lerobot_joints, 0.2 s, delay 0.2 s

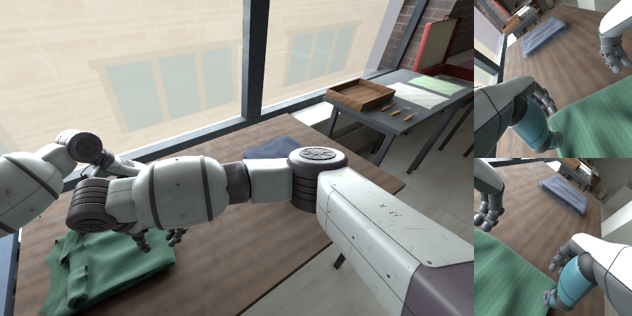R joints 91 3 -93 100 60 -115 156, 537 184 888, -9 15 -99, 47 -87 -17, 42, tips 21 27 153, 30 89 155, 6 90 154. L joints 66 52 -49 96 77 -71 -30, 705 280 891, -7 15 -99, -48 86 16, 41, tips 21 -27 153, 30 -89 155, 6 -89 154. Torso joints 497. Base. Head -5 40. Camera 189 -6 1474, 76 -7 -64, -9 -100 0
{"right_j1.pos": 91.0, "right_j2.pos": 3.1, "right_j3.pos": -92.6, "right_j4.pos": 99.6, "right_j5.pos": 59.8, "right_j6.pos": -115.0, "right_j7.pos": 156.2, "right_grip.pos": 35, "right_thumb_x.pos": 21.3, "right_thumb_y.pos": 26.8, "right_thumb_z.pos": 153.2, "right_index_x.pos": 29.7, "right_index_y.pos": 89.2, "right_index_z.pos": 154.7, "right_middle_x.pos": 5.6, "right_middle_y.pos": 89.5, "right_middle_z.pos": 154.4, "left_j1.pos": 66.2, "left_j2.pos": 51.7, "left_j3.pos": -48.6, "left_j4.pos": 95.8, "left_j5.pos": 77.3, "left_j6.pos": -71.3, "left_j7.pos": -29.6, "left_grip.pos": 35, "left_thumb_x.pos": 21.3, "left_thumb_y.pos": -27.3, "left_thumb_z.pos": 153.1, "left_index_x.pos": 30.0, "left_index_y.pos": -88.8, "left_index_z.pos": 154.6, "left_middle_x.pos": 6.2, "left_middle_y.pos": -89.2, "left_middle_z.pos": 154.2, "t1.pos": 497.1, "forward.pos": 0.0, "left.pos": 0.0, "turn_left.pos": 0.0, "pan.pos": -5.1, "tilt.pos": 40.0}

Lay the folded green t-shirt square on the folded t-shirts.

{"right_j1.pos": 91.0, "right_j2.pos": 3.2, "right_j3.pos": -92.6, "right_j4.pos": 99.8, "right_j5.pos": 59.8, "right_j6.pos": -115.0, "right_j7.pos": 156.3, "right_grip.pos": 36, "right_thumb_x.pos": 21.3, "right_thumb_y.pos": 26.4, "right_thumb_z.pos": 153.4, "right_index_x.pos": 29.7, "right_index_y.pos": 89.2, "right_index_z.pos": 153.9, "right_middle_x.pos": 5.6, "right_middle_y.pos": 90.0, "right_middle_z.pos": 154.6, "left_j1.pos": 66.2, "left_j2.pos": 51.7, "left_j3.pos": -48.6, "left_j4.pos": 96.0, "left_j5.pos": 77.2, "left_j6.pos": -71.2, "left_j7.pos": -29.4, "left_grip.pos": 35, "left_thumb_x.pos": 21.4, "left_thumb_y.pos": -26.9, "left_thumb_z.pos": 153.1, "left_index_x.pos": 30.0, "left_index_y.pos": -89.0, "left_index_z.pos": 154.6, "left_middle_x.pos": 6.3, "left_middle_y.pos": -90.0, "left_middle_z.pos": 154.4, "t1.pos": 497.1, "forward.pos": -3.7, "left.pos": 18.0, "turn_left.pos": -2.9, "pan.pos": -5.1, "tilt.pos": 40.0}
